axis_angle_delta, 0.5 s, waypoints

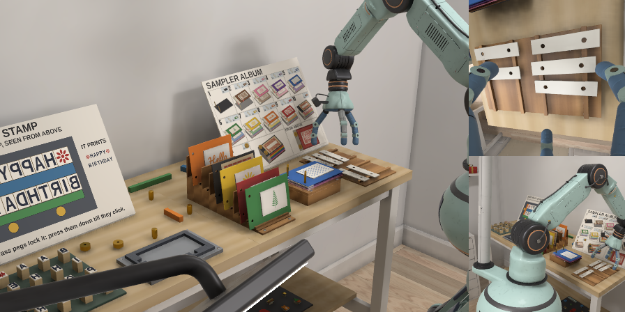R 452 -137 68, -20 29 -93, 60 -72 -35, 131, tips 0 -73 147, 64 37 147, -64 37 147. Base. Camera -405 1675 821, 52 -77 -38, -82 -57 1

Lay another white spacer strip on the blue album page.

position: 0.2 -4.3 -1.1; rotation: -0.81 -0.46 0.36 25.9; gripper: 13.1; index: 0.0 0.0 -0.1; middle: 0.0 0.0 0.0
base: 0.0 0.0 0.0
